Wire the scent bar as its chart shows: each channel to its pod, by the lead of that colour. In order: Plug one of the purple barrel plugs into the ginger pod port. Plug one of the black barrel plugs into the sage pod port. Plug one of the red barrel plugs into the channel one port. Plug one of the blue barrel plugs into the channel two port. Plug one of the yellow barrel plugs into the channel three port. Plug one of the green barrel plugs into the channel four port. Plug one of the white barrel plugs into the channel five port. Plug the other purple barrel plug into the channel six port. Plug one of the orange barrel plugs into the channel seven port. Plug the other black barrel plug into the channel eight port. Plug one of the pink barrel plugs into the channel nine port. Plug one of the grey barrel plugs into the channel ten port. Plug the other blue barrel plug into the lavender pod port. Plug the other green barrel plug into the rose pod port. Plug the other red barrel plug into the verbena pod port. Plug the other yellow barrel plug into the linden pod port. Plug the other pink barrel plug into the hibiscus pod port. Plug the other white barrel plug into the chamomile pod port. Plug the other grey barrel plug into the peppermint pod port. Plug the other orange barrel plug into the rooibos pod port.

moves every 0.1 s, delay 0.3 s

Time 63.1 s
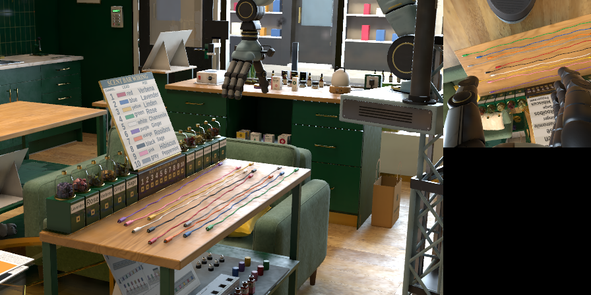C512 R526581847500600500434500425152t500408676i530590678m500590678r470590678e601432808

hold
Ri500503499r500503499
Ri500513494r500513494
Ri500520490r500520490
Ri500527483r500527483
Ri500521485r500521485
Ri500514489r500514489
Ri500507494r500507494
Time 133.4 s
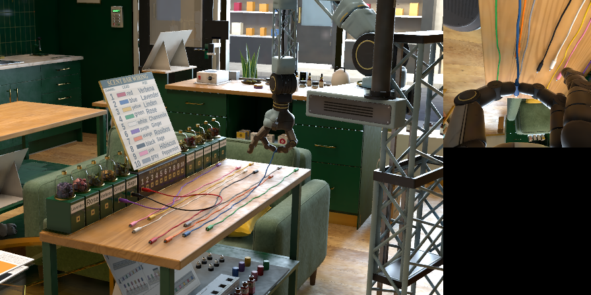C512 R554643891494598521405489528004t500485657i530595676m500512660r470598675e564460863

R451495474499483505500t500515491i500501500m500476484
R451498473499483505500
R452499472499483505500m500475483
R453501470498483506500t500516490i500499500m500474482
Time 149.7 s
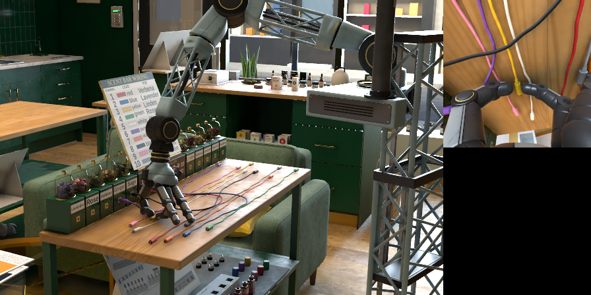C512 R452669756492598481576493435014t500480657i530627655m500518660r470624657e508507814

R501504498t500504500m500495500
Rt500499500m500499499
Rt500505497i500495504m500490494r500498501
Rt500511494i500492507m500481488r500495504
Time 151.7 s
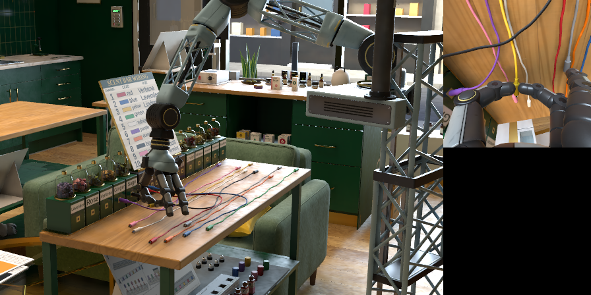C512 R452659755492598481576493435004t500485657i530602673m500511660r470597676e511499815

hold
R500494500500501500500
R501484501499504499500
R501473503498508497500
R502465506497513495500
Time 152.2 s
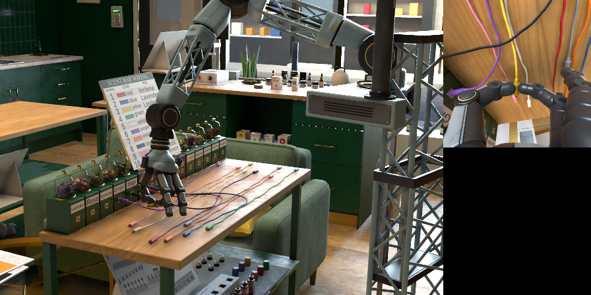C512 R452659756492598481575493435003t500485657i530594676m500511660r470596676e511499815

R503462508496516495500t500508496m500486492
R504463510496518495500t500510495i500501500m500484490
R507467514495518494500t500511494m500481489
R509472521495518494500t500513492m500479486
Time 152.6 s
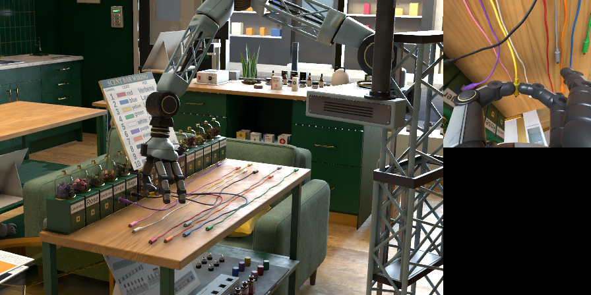C512 R452646758494597479563487424004t500485657i530594676m500511660r470596676e516490820

R512482528494518495500t500514491m500477484
R513492532494518496500t500516490m500475482
R512501535494518496500
R509508537493518496500
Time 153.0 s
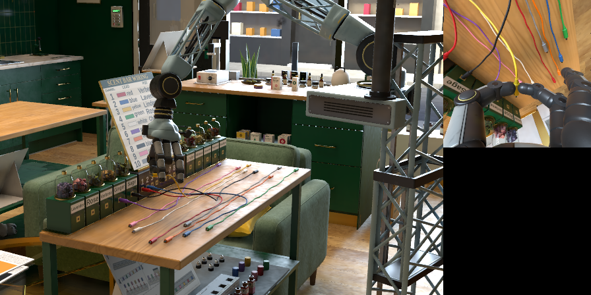C512 R455636764495597475544479412003t500485658i530595676m500511660r470596676e521483826

R507512537493518497500
R506514537493518498500
R504516535493518498500
R503518534493517498500
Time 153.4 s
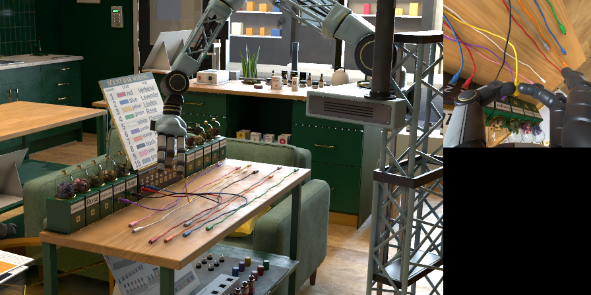C512 R460637779491594467516469406003t500485658i530595676m500511660r470596676e528483842

R500519534493518499500
R498520533493518500500
R496521532493518500500
R494523531493518500500
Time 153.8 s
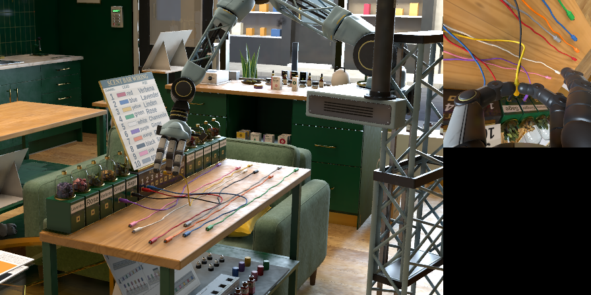C512 R461644793485591461492460409003t500485658i530595676m500511660r470596676e533490856

R491523529494517501500
R490524527495514502500
R489521523497510501500
R491518519498506501500
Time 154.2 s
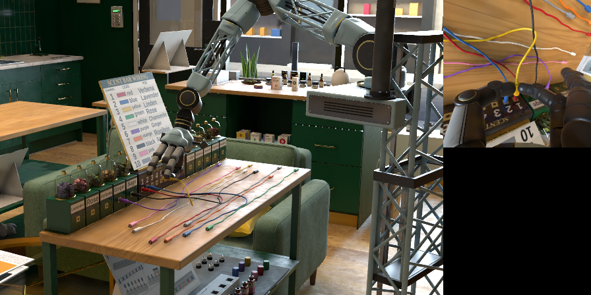C512 R458653805475587458470451418003t500485658i530595676m500511660r470596676e537501869

R493512511
R497506506t500513492i500498501m500479486r500498500
Rt500509495i500495502m500484490r500497501
R500499500t500507496i500496502m500487493r500497501
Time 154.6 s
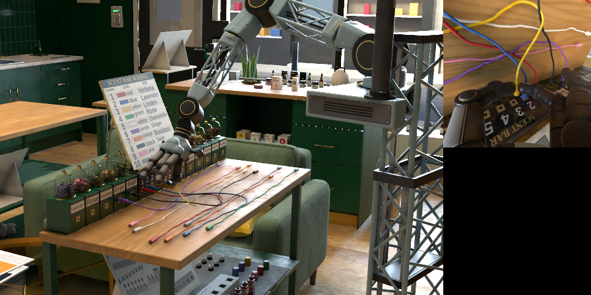C512 R454659812470585457462448423003t500485658i530595676m500511660r470596676e539509874

Ri500499500
Ri500502499
Rr500501500
hold
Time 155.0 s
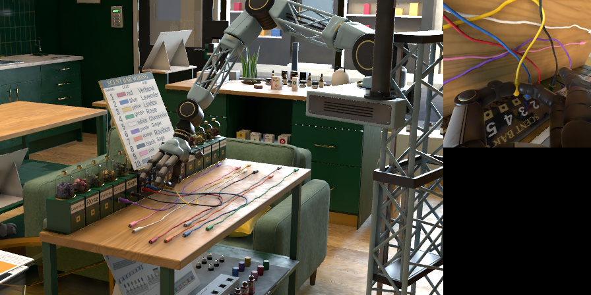C512 R454660813469585458463448423003t500485658i530591677m500511661r470593677e539511875

hold
Ri500512494r500515492
Ri500515492
Ri500515492r500515491
Ri500515491r500514490
Ri500514490r500514489
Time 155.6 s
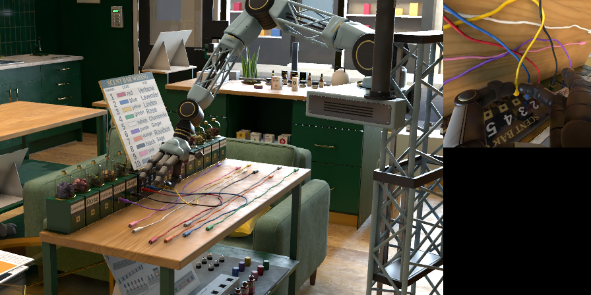C512 R454660813469585458463448423003t500485658i530602672m500511661r470605672e539510875

Ri500513490r500513489
Ri500510491
hold
hold
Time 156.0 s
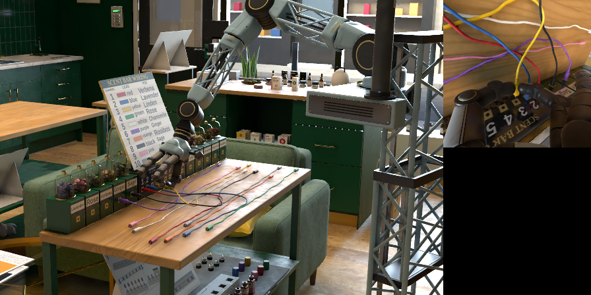C512 R454660813469585458463448423003t500485658i530618662m500511661r470619661e539510875

R496500502500499499500
R492500504
R491500504500499499500
R495500503
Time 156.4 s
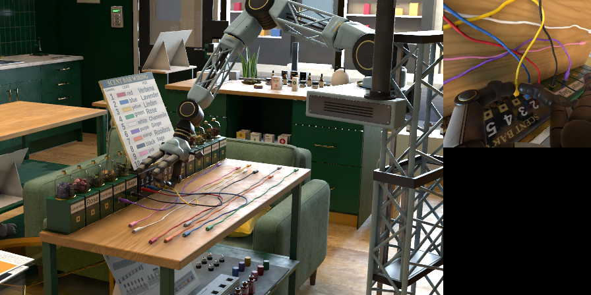C512 R454660813469585458463448423003t500485658i530625655m500511661r470625656e539510875

R497499502
R497499501
R496500501
R497500501
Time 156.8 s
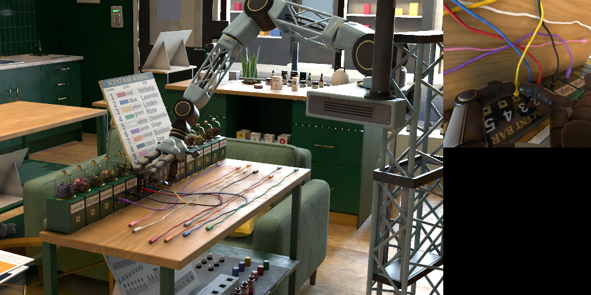C512 R451660814471586457463449423003t500485658i530626655m500511661r470625656e538512875

hold
hold
hold
R499499501499499499500t500503498i500498502m500494497r500499502
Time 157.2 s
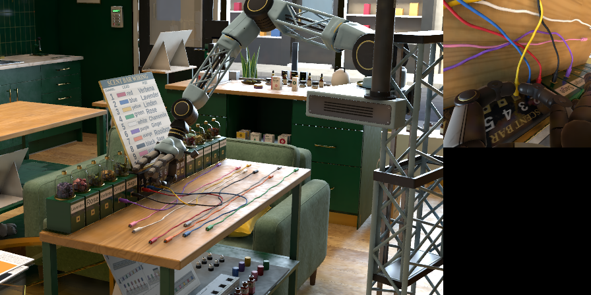C512 R450660815471586457463449423003t500485658i530626655m500511661r470625656e538512875

R499499502499497498500t500507496i500496504m500488493r500497503
R499499502499498498500t500511494i500494506m500482489r500493506
Rt500515491i500492506m500477485r500493506
Rt500516490i500492506m500475483r500492506
R499500501i500492506m500474482r500492506
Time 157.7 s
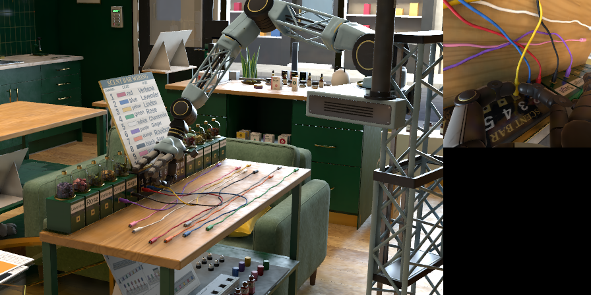C512 R450660815473586456463449422004t500485658i530624657m500511661r470625657e538513875

R498500501500499500500t500516489i500492505r500492506
Ri500492505r500492506
R497501501500498500500i500492505
R496501502i500493504
